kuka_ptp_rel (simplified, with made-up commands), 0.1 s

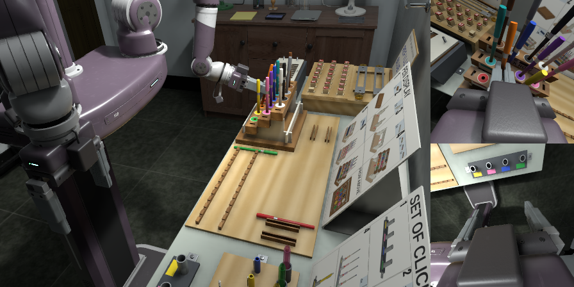R joints 39 0 19 132 0 29 -39, 250 -341 1095, 0 0 -100, 0 -100 0, 94. L joints 62 31 76 86 -46 -76 -3, 352 410 938, 90 21 -39, 27 -96 11, 8. Torso joints 818. Base. Camera 612 -634 1459, -33 76 -56, 93 35 -8

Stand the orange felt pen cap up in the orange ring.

L: PTP_REL {A1 0.06, A2 0.59, A3 -0.05, A4 -0.52, A5 -0.05, A6 -0.01, A7 -0.02}
L: GRIP(0.0)
